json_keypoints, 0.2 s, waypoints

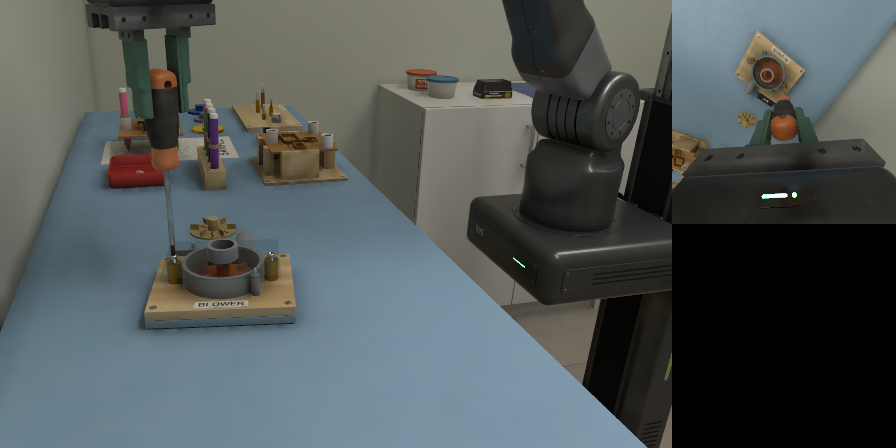R 683 162 1044, -1 -1 -100, 84 55 -1, 31. Base. Camera 682 799 1172, -26 -89 -38, -96 27 3
{"arm": {"points": [683.9, 163.1, 1164.3, 662.0, 147.8, 1044.6, 704.6, 175.8, 1044.1]}, "base": [0.0, 0.0, 0.000]}

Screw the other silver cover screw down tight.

{"arm": {"points": [683.6, 162.5, 1160.3, 662.7, 160.1, 1040.4, 703.9, 163.5, 1040.3]}, "base": [-0.3, -0.5, 0.000]}
